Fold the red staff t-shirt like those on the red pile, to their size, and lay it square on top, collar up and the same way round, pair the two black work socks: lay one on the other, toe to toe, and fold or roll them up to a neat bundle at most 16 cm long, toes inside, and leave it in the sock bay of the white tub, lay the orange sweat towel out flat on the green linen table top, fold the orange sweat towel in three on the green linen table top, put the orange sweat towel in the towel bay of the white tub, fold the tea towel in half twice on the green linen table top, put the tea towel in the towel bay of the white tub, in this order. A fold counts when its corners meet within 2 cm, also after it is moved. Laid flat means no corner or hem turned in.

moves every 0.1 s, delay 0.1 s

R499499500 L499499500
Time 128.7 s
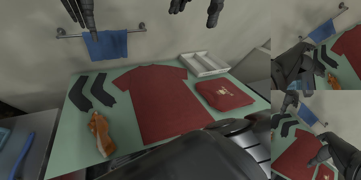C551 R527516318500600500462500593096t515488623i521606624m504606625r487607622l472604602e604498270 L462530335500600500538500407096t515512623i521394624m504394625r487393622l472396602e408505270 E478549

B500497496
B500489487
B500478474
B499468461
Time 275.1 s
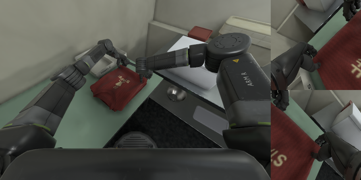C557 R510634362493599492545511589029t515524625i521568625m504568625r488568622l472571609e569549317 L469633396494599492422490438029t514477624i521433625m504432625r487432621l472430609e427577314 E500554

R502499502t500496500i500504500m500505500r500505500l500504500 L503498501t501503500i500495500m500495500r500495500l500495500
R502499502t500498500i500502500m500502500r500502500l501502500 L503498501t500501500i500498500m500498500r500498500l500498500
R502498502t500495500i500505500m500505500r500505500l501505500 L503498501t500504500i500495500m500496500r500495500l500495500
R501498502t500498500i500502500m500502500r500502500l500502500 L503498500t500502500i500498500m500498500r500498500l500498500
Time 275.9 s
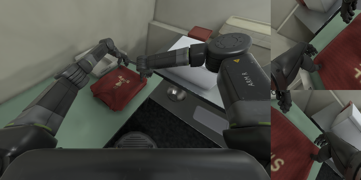C557 R511633364493599492545511589045t515517625i521577625m504577625r487578622l473579610e569549317 L471633397494599492422490438045t515483625i521423625m504423626r487423622l472420609e431575315 E500554

R501464500501499499500t500497500i500503500m500503500r500503500l500503500e503477497 L500463499501499500500t500503500i500497500m500497500r501497500l500497500
R499463498501497499500 L500464497501498500500
R497466495502494499500 L498466495502497499500r500499500
R496469492502492499500 L496469491502497499500
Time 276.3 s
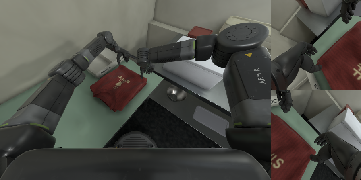C557 R511621365494600493544509589051t515514625i521580625m504580625r487581622l472583610e571541315 L472621398494600493423490437051t515486625i521420625m504420626r488420622l472417610e428571315 E500554

R494472489502492498500 L492471488502497498500
R491471486502492499500 L490471485502497498500e469493493
R488473482502491499500e501481495 L487473482502496498500
R486474478502491499500 L485474479502496498500
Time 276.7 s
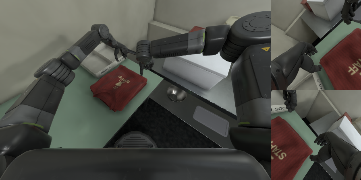C557 R509610361496600495535506594052t515514625i521580625m504581625r487581622l472583610e573535314 L469610394496600495425494434051t515486625i521420625m504419626r487419622l472417610e417569313 E500554

R484475475503491498500 L483475475502497498500
R482476472503492498500 L481477473502497498500
R482478472502492499500 L480479472502497499500
R483481473501493499500 L481482474501497499500
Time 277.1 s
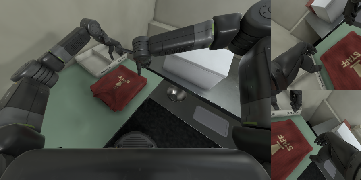C557 R503601353499600498523502597052t515514625i521580625m504581625r487581622l472583610e572528312 L463601386499600499428498430051t515486625i521420625m504419626r487419622l472417610e403567308 E500554

R488487479501494499500 L486486479501498499500
R492492485e494491498 L491491486
R496496492501498500500 L496496492
L500498497
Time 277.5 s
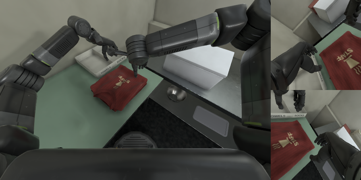C556 R498595345500600500516500599052t515514625i521580625m504581625r487581622l472583610e570524311 L457595378500600501431500428051t515486625i521420625m504419626r487419622l472417610e394567302 E500554

hold
hold
B499502501
B498506504
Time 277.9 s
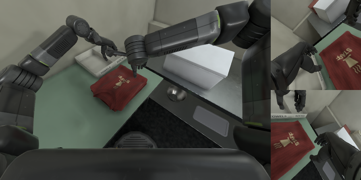C557 R497595344500600501515499599052t515514625i521580625m504581625r487581622l472583610e569523311 L457595377500600500431500428051t515486625i521420625m504419626r487419622l472417610e393567302 E500554

B495514509
B492521515
B488529520
B485535524
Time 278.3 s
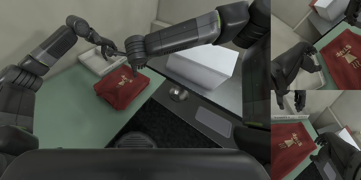C557 R497595344499600500515500599052t515514625i521580625m504581625r487581622l472583610e566523310 L456595377499600500430499428051t515486625i521420625m504419626r487419622l472417610e389567300 E500554

B483541528
B481546532
B479552536
B477555538
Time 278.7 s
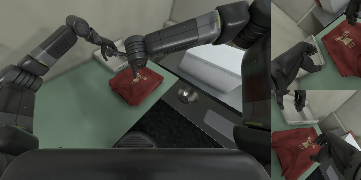C557 R497595344500600500515500599052t515514625i521580625m504581625r487581622l472583610e569523311 L456595377500600500430500428051t515486625i521420625m504419626r487419622l472417610e392567301 E500554

B475558540
B473562543
R500498498500500500500 B473564544
B473564545
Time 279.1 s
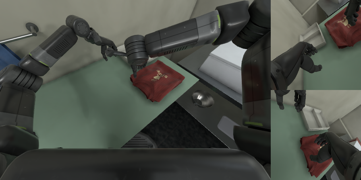C557 R497595344500600500515500599052t515514625i521580625m504581625r487581622l472583610e569523310 L457595377500600500430500428051t515486625i521420625m504419626r487419622l472417610e392567301 E500554

B473564545
B472564545
B473562543
B474560542
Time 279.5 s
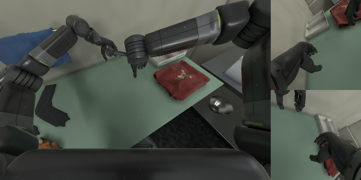C557 R498595344500600500515500599052t515514625i521580625m504581625r487581622l472583610e565523310 L457595377500600500430500428051t515486625i521420625m504419626r487419622l472417610e389567298 E500554

B477556539
B478554537
B480549533
B482543529
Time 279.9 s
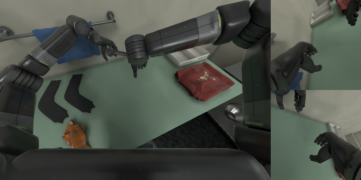C556 R498595344500600500515500599052t515514625i521580625m504581625r487581622l472583610e566523311 L457595377500600500430500428051t515486625i521420625m504419626r487419622l472417610e390567300 E500554

B485537525
B488530521
B490523517
B493516512
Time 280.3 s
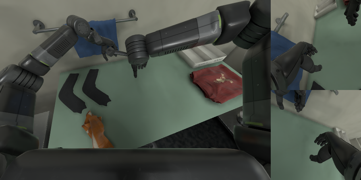C556 R498595344500600500515500599052t515514625i521580625m504581625r487581622l472583610e571523311 L458595377500600500430500428051t515486625i521420625m504419626r487419622l472417610e394567302 E500554

B496509506
hold
hold
hold
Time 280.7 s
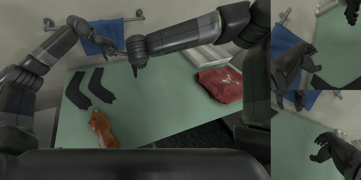C556 R498595345500600500515500599052t515514625i521580625m504581625r487581622l472583610e571523311 L457595377500600500430500428051t515486625i521420625m504419626r487419622l472417610e394567302 E500554

hold
hold
hold
hold
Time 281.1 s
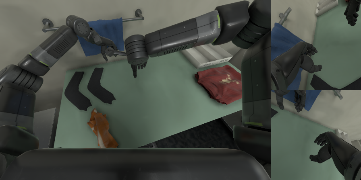C557 R497595344500600500515500599052t515514625i521580625m504581625r487581622l472583610e569523311 L457595377500600500430500428051t515486625i521420625m504419626r487419622l472417610e393567302 E500554

hold
hold
E507500
E529500
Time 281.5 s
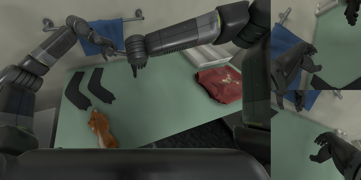C557 R497595344500600500515500599052t515514625i521580625m504581625r487581622l472583610e569523311 L457595377500600500430500428051t515486625i521420625m504419626r487419622l472417610e393567302 E500554

E560500
E585500
E591500
E574500
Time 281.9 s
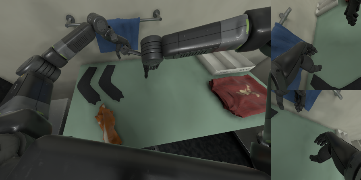C557 R518595342500600500533500594052t515514625i521580625m504581625r487581622l472583610e583523296 L485595382500600500418500443051t515486625i521420625m504419626r487419622l472417610e408567320 E511554

hold
hold
hold
hold
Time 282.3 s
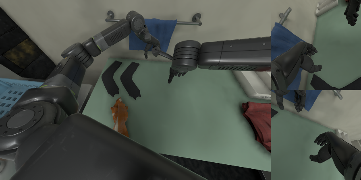C556 R544595333500600500555500583052t515514625i521580625m504581625r487581622l472583610e595523273 L521595380500600500407500464051t515486625i521420625m504419626r487419622l472417610e431567339 E525554

hold
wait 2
B500503502
B499514510
B497528520
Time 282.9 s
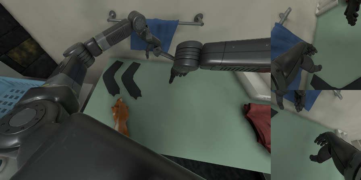C556 R545595333500600500556500583052t515514625i521580625m504581625r487581622l472583610e595523272 L523595380500600500406500465051t515486625i521420625m504419626r487419622l472417610e432567340 E526554

B495539527
B494541529
B495536525
B497522516
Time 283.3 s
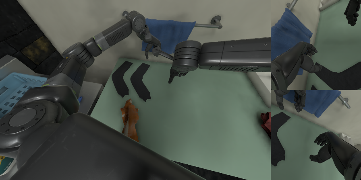C556 R544595333500600500556500583052t515514625i521580625m504581625r487581622l472583610e591523274 L522595380500600500406500465051t515486625i521420625m504419626r487419622l472417610e427567340 E526554

hold
hold
hold
hold
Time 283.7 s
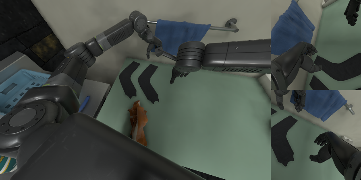C556 R547595332500600500557500582052t515514625i521580625m504581625r487581622l472583610e599523270 L525595379500600500406500465052t515486625i521420625m504419626r487419622l472417609e436567339 E526554

hold
hold
hold
hold
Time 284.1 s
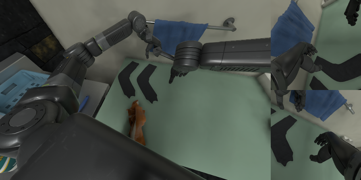C556 R545595333500600500556500583052t515514625i521580625m504581625r487581622l472583610e596523272 L523595380500600500406500465052t515486625i521420625m504419626r487419622l472417609e433567340 E526554

hold
hold
hold
R499499498500498500500 L496500499500499500500
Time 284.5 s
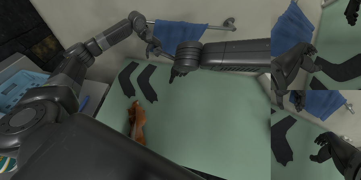C556 R545595333500600500556500583052t515514625i521580625m504581625r487581622l472583610e595523272 L523595380500600500406500465052t515486625i521420625m504419626r487419622l472417610e432567340 E526554

R498499497500496500500m500499500 L493502499500497500500i500501500m500501500l500501500
R497500496500493500500 L486506500500495500500
R495500495500490500500t500501500i500499500r500499500l500499500 L481509501500493500500t500499500r500501500
R492502495500487500500 L476512502500491500500
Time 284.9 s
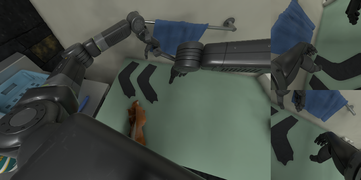C556 R545595332500600500552500585052t515514625i521580625m504580625r487581622l472583610e596523271 L520596380500600500407500462051t515486625i521420625m504420626r487419622l472418610e430567339 E526554

R490503495500486500500 L474512502500490500500l500501500
R488505496500485500500m500499500 L474513503500489500500t500499500i500501500m500501500r500501500
R486505497501485500500t500501500r500499500l500499500 L475513503500490500500r500501500l500501500
R484507498500485500500i500499500 L477514503500490500500t501495500i500503500m500502500r500501500
